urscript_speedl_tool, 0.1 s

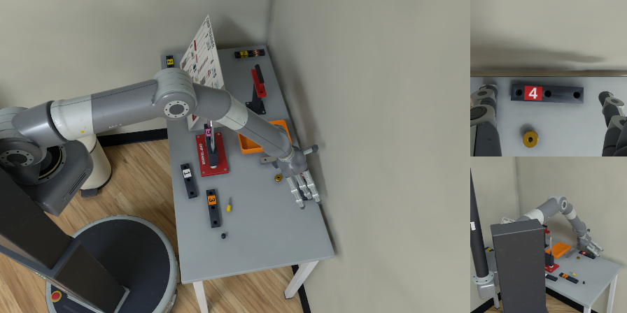R 288 1168 685, 49 87 6, 13 0 -99, 152, tips 0 -92 176, 30 125 157, 0 91 178, -30 124 157. Base. Camera 1981, 2 84 55, 100 -3 0

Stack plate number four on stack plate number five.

speedl(in_tool([-0.037, 0.002, 0.054, 0.00, 0.00, 0.00]), a=5)
rq_move(0)
set_thumb([0.000, 0.000, 0.000])
set_index([0.000, 0.000, 0.000])
set_middle([0.000, 0.000, 0.000])
set_ring([0.000, 0.000, 0.000])
set_base([0.000, 0.000, 0.00])
